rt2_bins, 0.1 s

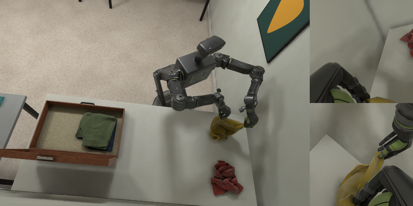R 449 0 220, 15 -11 -98, 64 77 1, 1, tips 16 36 125, 22 52 126, 4 52 124, -12 47 122, -27 49 110. L 603 127 219, 14 -10 -98, -98 -13 -13, 0, tips 15 -38 125, 21 -53 126, 7 -52 126, -12 -47 122, -28 -49 109. Base. Camera 639 -827 1516, -34 28 -90, 46 88 10

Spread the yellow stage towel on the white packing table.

0 128 121 135 127 127 131 255 128 128 128 128 128 128 128 128 128 128 128 128 128 128 128 128 124 135 127 127 130 255 128 128 128 128 128 128 128 128 128 128 128 128 128 128 128 128 128 128
